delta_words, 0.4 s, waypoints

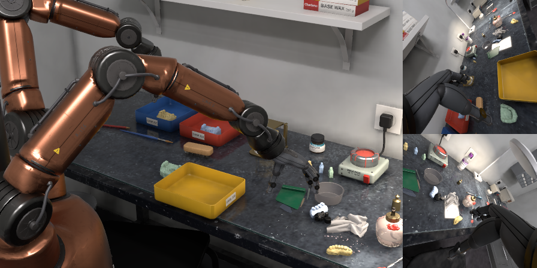R 189 708 1218, 0 100 0, 99 0 14, 81, tips 13 -10 103, 18 89 104, 3 90 105, -11 90 102. L -94 625 1580, 0 100 0, -99 0 -15, 81, tips 13 10 103, 18 -89 104, 3 -89 105, -11 -90 102. Camera 881, -1 42 91, 100 2 0

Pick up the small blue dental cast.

R left 1 down 16 L down 1
